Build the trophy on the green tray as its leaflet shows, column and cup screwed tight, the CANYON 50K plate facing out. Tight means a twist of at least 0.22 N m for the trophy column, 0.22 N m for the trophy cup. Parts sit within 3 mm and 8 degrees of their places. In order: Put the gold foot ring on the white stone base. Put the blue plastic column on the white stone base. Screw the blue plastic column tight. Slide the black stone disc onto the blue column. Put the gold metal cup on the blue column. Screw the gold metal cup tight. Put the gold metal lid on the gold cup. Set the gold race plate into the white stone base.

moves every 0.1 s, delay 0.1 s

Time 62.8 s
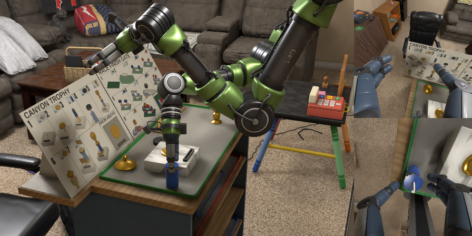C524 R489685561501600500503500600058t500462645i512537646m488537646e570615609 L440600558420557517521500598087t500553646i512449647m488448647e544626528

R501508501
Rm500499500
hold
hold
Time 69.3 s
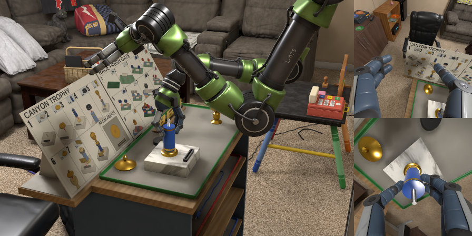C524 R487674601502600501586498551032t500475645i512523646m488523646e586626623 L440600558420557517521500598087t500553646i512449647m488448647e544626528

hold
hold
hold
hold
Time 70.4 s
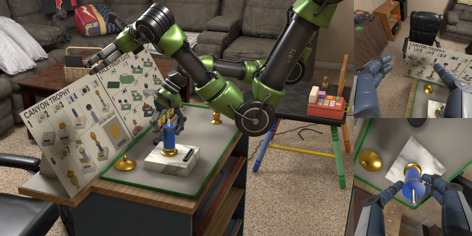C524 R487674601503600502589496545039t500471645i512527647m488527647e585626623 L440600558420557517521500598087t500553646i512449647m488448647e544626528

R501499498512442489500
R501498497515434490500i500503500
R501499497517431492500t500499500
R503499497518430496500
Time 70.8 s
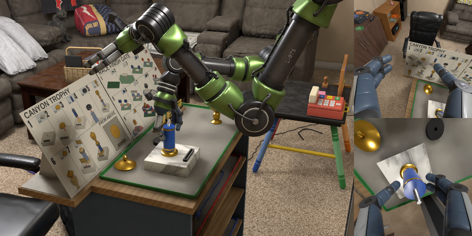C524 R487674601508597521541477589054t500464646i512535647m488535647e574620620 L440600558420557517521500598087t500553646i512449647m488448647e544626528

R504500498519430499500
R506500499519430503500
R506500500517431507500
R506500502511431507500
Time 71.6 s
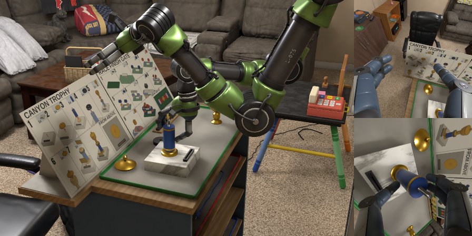C524 R488674601450585516419448527054t500464646i512535647m488535647e585625619 L440600558420557517521500598087t500553646i512449647m488448647e544626528

R501499505500430500500
R500499504500430500500
R500499504500430500500
R499499504500430500500
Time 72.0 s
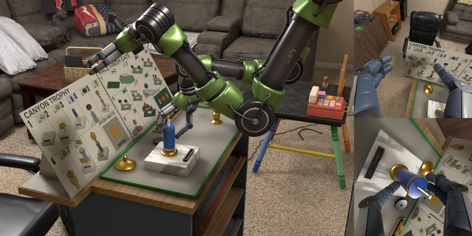C524 R487674601453586479422448466054t500464646i512535647m488535647e585626622 L440600558420557517521500598087t500553646i512449647m488448647e544626528

R497499504500430501500
R497500503500430501500
R497499502501430501500
R497499500501430501500
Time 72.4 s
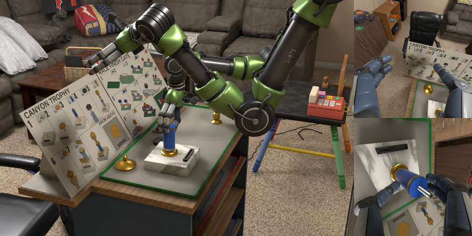C524 R487675602489585449481448417054t500464646i512535647m488535647e574620624 L440600558420557517521500598087t500553646i512449647m488448647e544626528

R497498499501430501500
R497499498500430500500
R498499498500432500500
R499499498500440501500
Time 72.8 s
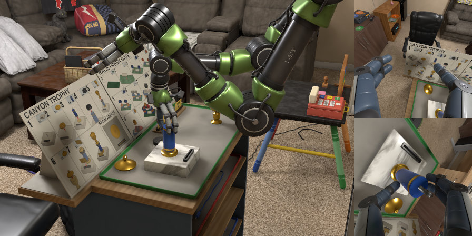C524 R486674601531585458549448430054t500464646i512535647m488535647e562612622 L440600558420557517521500598087t500553646i512449647m488448647e544627528

R500499498500451501500
R500499499500469501500
R501498500500485501500
L502499501
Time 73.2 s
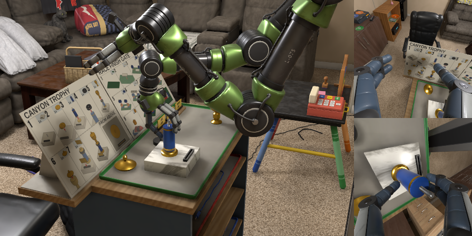C524 R486674601548585479577448464054t500464646i512535647m488535647e558608619 L440600558420557517521500598087t500553646i512449647m488448647e544627528

hold
hold
hold
Rt500505500i500495500m500495500
hold
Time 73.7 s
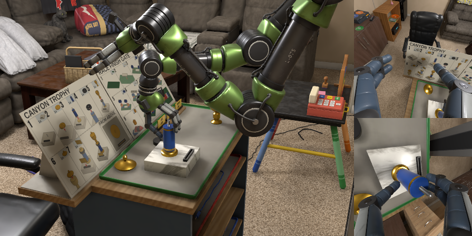C524 R486674601548586481579448467053t500464646i512534647m488535647e559608619 L440600558420557517521500598087t500553646i512449647m488448647e544627528

R502499500500501500500t500505500i500495500m500495500
R502499501500503500500t500505500i500495500m500495500
R502499502500514500500t500501500i500499500m500499500
R502500503500528500500t500512497i500491498m500491498
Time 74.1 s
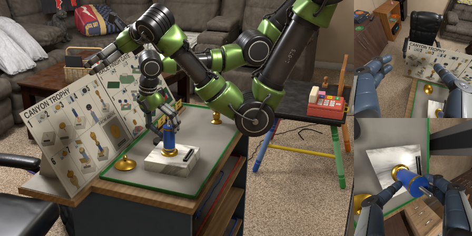C524 R486674601547586478577448463043t500469646i512530647m488529647e559608620 L440600558420557517521500598087t500553646i512449647m488448647e544627528

R504500503500546500500t500523492i500482495m500483495
R505499503500558500500t500528489i500478493m500479493
R506499503500566500500t500524491i500481494m500482494
R506499503500569500500t500523493m500482495
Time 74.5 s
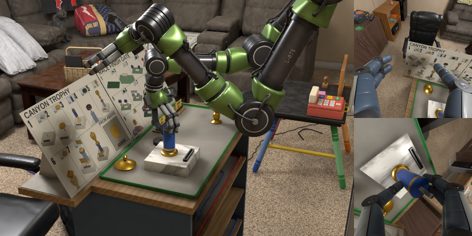C524 R486675602529586458549449429037t500473644i512527646m488527646e564613622 L440600558420557517521500598087t500553646i512449647m488448647e544627528

R507498501500570499500t500521493i500483495m500484495
R507498500499570499500t500519494i500484496m500485496
R506499499499570499500
R506499498499569499500t500518494i500485496m500486496
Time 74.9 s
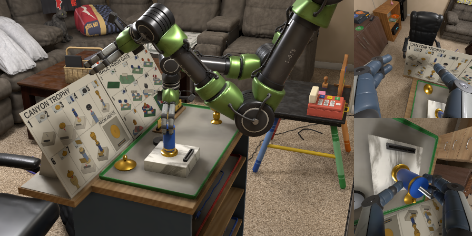C524 R487675602483586452472449419038t500472644i512527646m488527646e578622624 L440600558420557517521500598087t500553646i512449647m488448647e544627528

R505499496499569500500t500518495
R504499496499570500500i500486496m500487497
R503499495499570500500
R502499494499570500500
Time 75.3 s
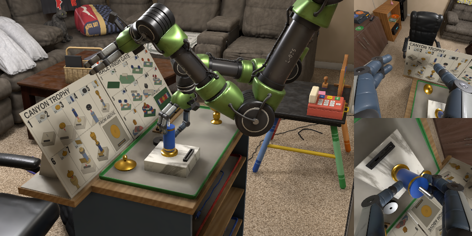C524 R488675602455586476425449458038t500472644i512527646m488526646e584625623 L440600558420557517521500598087t500553646i512449647m488448647e544627528

R501499494499570500500
R500499494499570500500t500518495
R499499494499570501500m500488497
R498499495499570501500i500487497
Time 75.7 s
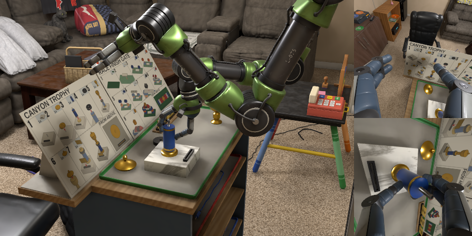C524 R488675601454586522422449536038t500472645i512527646m488526646e583624618 L440600558420557517521500598087t500553646i512449647m488448647e544626528

R497499496499570501500
R496499497500570501500
R495499498500570501500
R495499499500570501500t500517496
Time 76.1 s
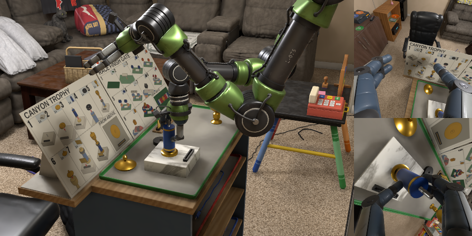C524 R487675600485586550474448582038t500472645i512527646m488526646e574619613 L440600558420557517521500598087t500553646i512449647m488448647e544626528

R494499500500570501500
R495499501500568501500
R495499502500560501500
R497499502501549501500t500516496i500487497m500488497
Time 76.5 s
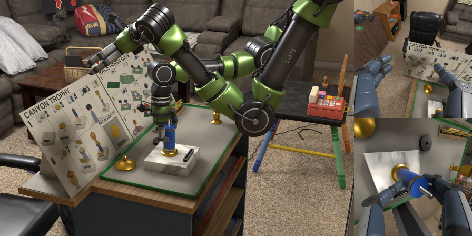C524 R486675600525586545541448575038t500472645i512527646m488527647e563610612 L440600558420557517521500598087t500553646i512449647m488448647e544627528

R498499502501531501500t500515496
R499499501501516501500t500514496i500488497m500489497
R500499501
Rt500513497
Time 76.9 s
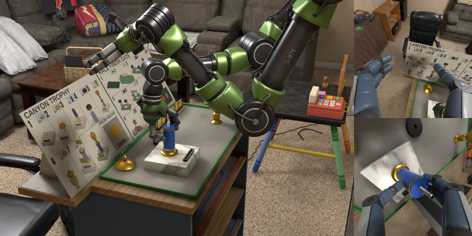C524 R486675600536586536561449560038t500472645i512528647m488527647e560608612 L440600558420557517521500598087t500553646i512449647m488448647e544627528

hold
R501499501500499500500i500488497
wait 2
Rt500506499i500494499m500495499
Rt500501500i500500501m500500501
R501499501501498500500t500499500i500502500m500502500
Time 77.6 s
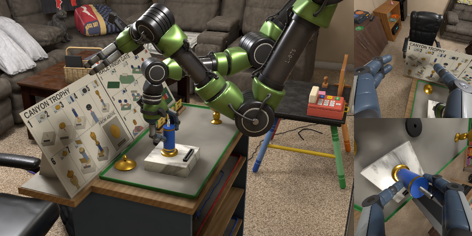C524 R486675600536586536561449561040t500472645i512528647m488528647e560608613 L440600558420557517521500598087t500553646i512449647m488448647e544627528

R501500501501496500500t500497500i500503500m500503500
R502500500500485500500t500496500i500503499m500503499
R504500500500472500500t500494500i500505499m500506499
R505499499500454500500t500495500
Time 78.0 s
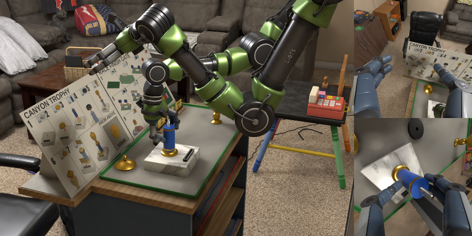C524 R486675600530586542551449569047t500468645i512532647m488532647e562609612 L440600558420557517521500598087t500553646i512449647m488448647e544627528

R506499499500442500500i500503500
R507499500500434500500m500501500
R507499500500431500500
R506499501500430500500
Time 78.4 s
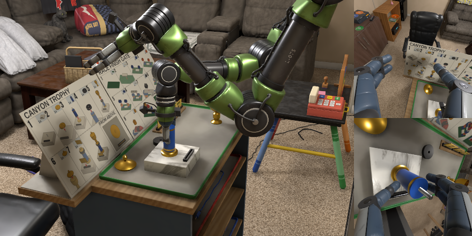C524 R487675600494586551492448585054t500464645i512535647m488535646e571617613 L440600558420557517521500598087t500553646i512449647m488448647e544627528

R506500502500430500500
R505500504500430500500
R504500505500430500500
R503499505500430500500
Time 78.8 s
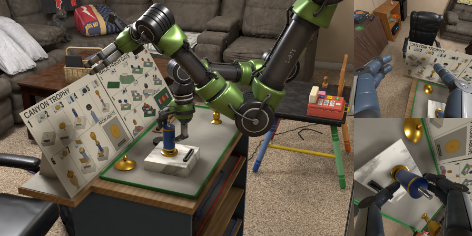C524 R487675601458585530431448551054t500464645i512535647m488535646e582624617 L440600558420557517521500598087t500553646i512449647m488448647e544627528

R503499505500431500500
R502499505500431500500
R501500505500430500500
R500500504500430500500
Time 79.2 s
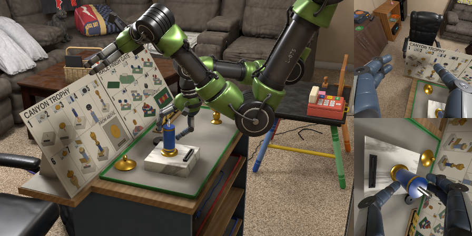C524 R487674601448585495415448492054t500464645i512535647m488535646e586626621 L440600558420557517521500598087t500553646i512449647m488448647e544627528

R499500504501430500500
R498499504501430500500
R497499503500430500500
R498499502500430500500
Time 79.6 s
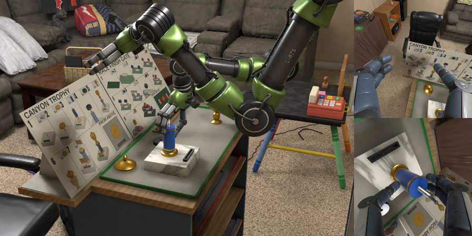C524 R487675602474586455456448426054t500464645i512535647m488535646e579623624 L440600558420557517521500598087t500553646i512449647m488448647e544627528

R497499502500430501500
R497499500500430501500
R497499500500430501500
R497498499500430501500
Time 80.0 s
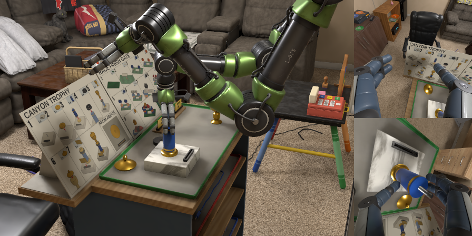C524 R486675602511585449516448416054t500464645i512535647m488535646e571618624 L440600558420557517521500598087t500553646i512449647m488448647e544627528

R498498498500432501500
R499499497500439501500
R500499498500451501500
R500499500500469501500
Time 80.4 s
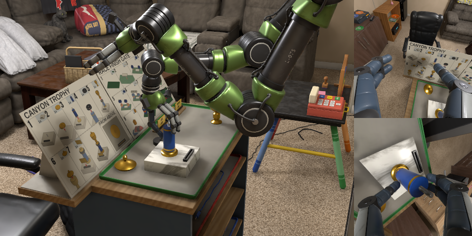C524 R486675601546585474574448457054t500464645i512535647m488535646e559609620 L440600558420557517521500598087t500553646i512449647m488448647e544627528

R501499500500485501500
hold
R502499501
hold
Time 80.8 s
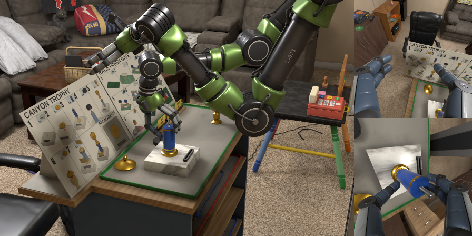C524 R486675601548586481579448467054t500464645i512535647m488535646e558608619 L440600558420557517521500598087t500553646i512449647m488448647e544627528

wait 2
Rt500504500i500496500m500496500
Ri500495500m500495500
R502499500500501500500t500505500i500495500
R502499501500503500500t500504500i500495500m500495500
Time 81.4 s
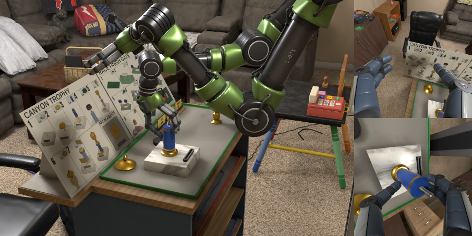C524 R486675601548586480579448467047t500467645i512532647m488532646e558608619 L440600558420557517521500598087t500553646i512449647m488448647e544627528

R502499501500514500500t500504500i500495500m500495500
R502499503500528500500t500500501i500499500m500500501
R503499504500546500500t500512497i500491498m500492498
R505499504500558500500t500523492i500482495m500483495
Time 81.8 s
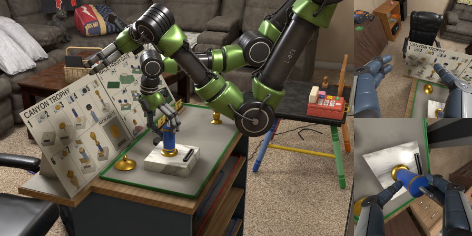C524 R486675601540586468566448446042t500470646i512529647m488529647e561611621 L440600558420557517521500598087t500553646i512449647m488448647e544627528

R506500504500566500500t500528489i500478493m500479493
R507499503500569500500t500524491i500481494m500483495
R507499501500570499500t500523492i500481494m500483495
R507499500500570499500t500521493i500482495m500484496
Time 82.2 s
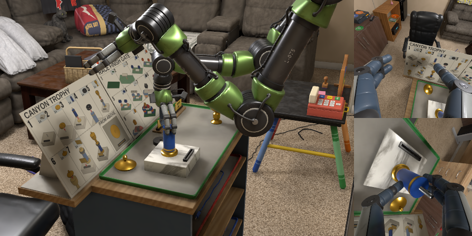C524 R487675602504586449508449414038t500472644i512527646m488526646e572619624 L440600558420557517521500598087t500553646i512449647m488448647e544627528

R507499499499570499500t500520494i500483495m500485496
R506499497499569499500t500519494m500486496
R505499496499569499500i500484496
R505499495499569499500t500519495i500485496m500487497
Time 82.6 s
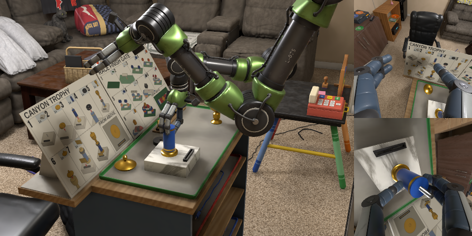C524 R487675602465586463442449437038t500472644i512527646m488526646e582625623 L440600558420557517521500598087t500553646i512449647m488448647e544627528

R504499495499570500500t500518495
R502499494499570500500
R501499494499570500500m500488497
R500500494499570500500t500518495
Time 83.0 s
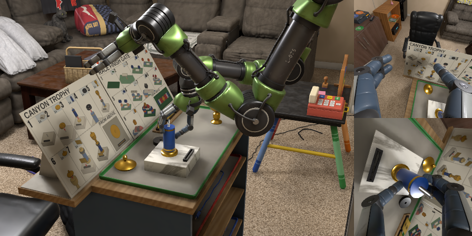C524 R488675601449586496415449492038t500472645i512527646m488526646e586626621 L440600558420557517521500598087t500553646i512449647m488448647e544627528

R499500494499570500500i500486496
R497500495499570501500
R496500495499570501500
R495500496500570501500
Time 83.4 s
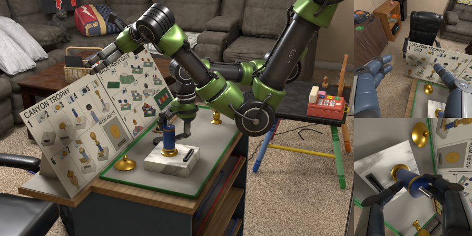C524 R488675600466586539443448564038t500472645i512527646m488526646e579622616 L440600558420557517521500598087t500553646i512449647m488448647e544626528

R495499497500570501500
R494499499500570501500
R494500500500570501500
R494499501500568501500
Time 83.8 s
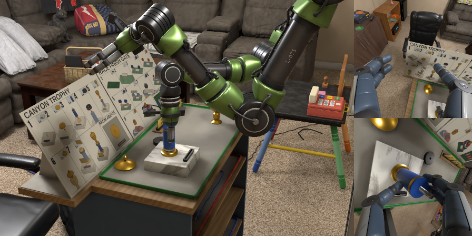C524 R487675600501585552501448585038t500472645i512527646m488526646e571616612 L440600558420557517521500598087t500553646i512449647m488448647e544626528

R495499502500560501500
R496499502500549501500
R498499502500531501500
R499499502501515501500t500516495m500488497
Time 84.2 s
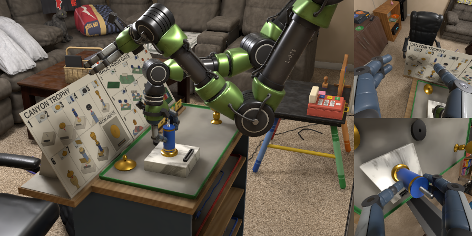C524 R486675600535586538557449564038t500472645i512528646m488527646e560608612 L440600558420557517521500598087t500553646i512449647m488448647e544627528

R500499501501505501500
Rt500516496
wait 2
Rt500508498i500493499m500494499
Rt500500499i500499500m500499500
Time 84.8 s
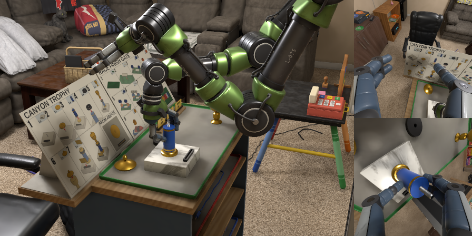C524 R486675600536586536561449561038t500472645i512528646m488527646e560608613 L440600558420557517521500598087t500553646i512449647m488448647e544627528

R500499501501498500500t500498500i500501500m500501500
R501499501500496500500t500497500i500502500m500502500
R502499501500485500500t500497500i500503499m500503499
R503500500500472500500t500494501i500505500m500506500
R505500499500454500500m500507500
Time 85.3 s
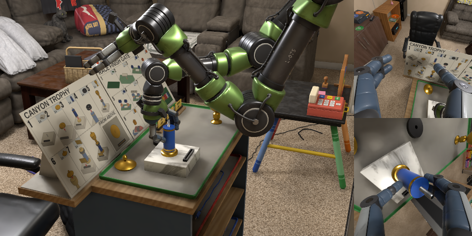C524 R486675600533586540555449566045t500469644i512531646m488530646e561609612 L440600558420557517521500598087t500553646i512449647m488448647e544627528

R506499499500441500500m500505500
R507499500500434501500m500502500
R507499500500431500500
R506500501500430500500
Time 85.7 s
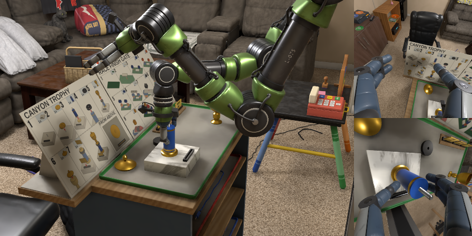C524 R487675600500586552501448586054t500464645i512535647m488536647e572617613 L440600558420557517521500598087t500553646i512449647m488448647e544627528

R505500503500430500500
R505500504500430500500
R504500504500431500500
R504499504500430500500
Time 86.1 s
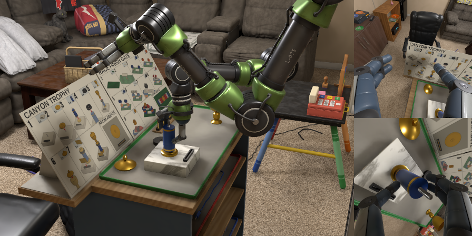C524 R487675601461585534437448558054t500464645i512535647m488536647e582624617 L440600558420557517521500598087t500553646i512449647m488448647e544627528

R503499505500430500500
R502499505500430500500
R501500505500430500500
R500500504500430500500
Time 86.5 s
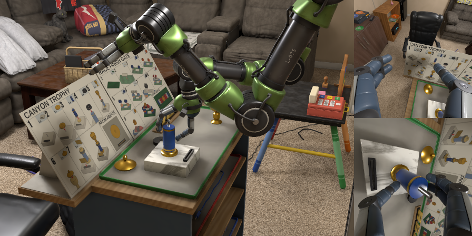C524 R487675601448585494415448492054t500464645i512535647m488536647e586626622 L440600558420557517521500598087t500553646i512449647m488448647e544627528

R499500505500430500500
R498499504501430500500
R497499503501430500500
R497499502500430501500
